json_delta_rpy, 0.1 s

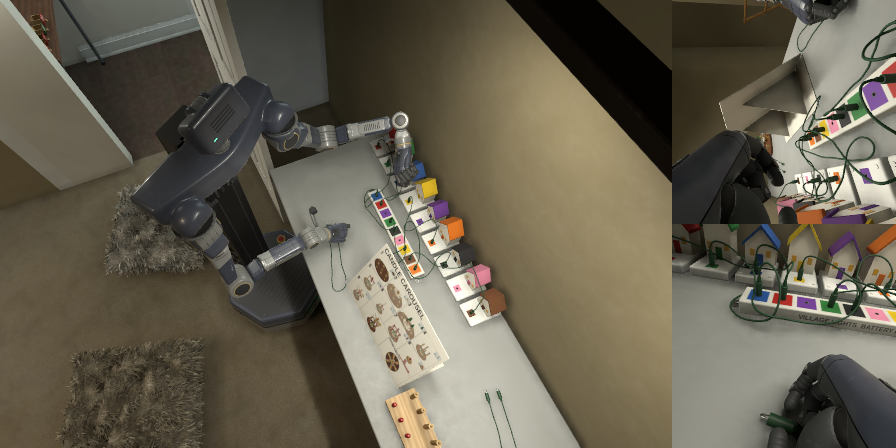R 293 193 3, -31 35 -89, 76 65 -1, 10, tips 20 30 105, 17 66 108, 6 44 74, -10 40 66, -21 39 59. L 498 441 191, 76 -7 -64, 9 100 -1, 11, tips 17 -29 106, 17 -66 108, 7 -44 74, -10 -40 66, -22 -39 59. Base. Camera 743 -444 1607, -26 36 -89, 85 52 -3

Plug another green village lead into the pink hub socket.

{"right": {"grip": 0.14, "thumb": {"thumb_x": -1.6, "thumb_y": -3.3, "thumb_z": 0.8}, "index": {"index_x": 0.0, "index_y": 2.6, "index_z": 0.0}}}
